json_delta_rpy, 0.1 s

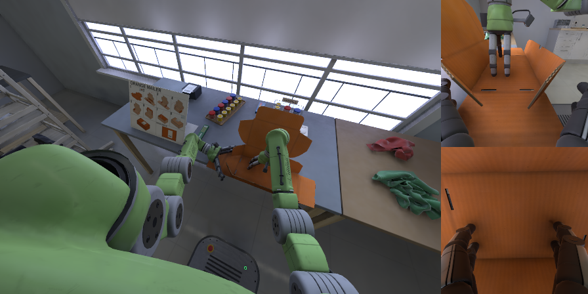R 550 -15 795, 1 0 -100, -2 100 0, 126, tips 19 -74 147, 18 74 147, -18 74 147, -18 -74 146. L 512 145 808, -3 -97 -24, -100 3 0, 126, tips 18 101 127, 18 -103 128, -18 -103 129, -18 103 128. Base. Camera 100 33 1488, 56 25 -79, 41 -91 0

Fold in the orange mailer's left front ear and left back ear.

{"right": {"grip": 0.93, "ring": {"ring_x": 0.0, "ring_y": 1.4, "ring_z": 0.5}}, "left": {"position": {"x": 7.7, "y": -3.0, "z": 0.2}, "rotation": {"roll": -0.1, "pitch": 0.3, "yaw": -1.2}}}
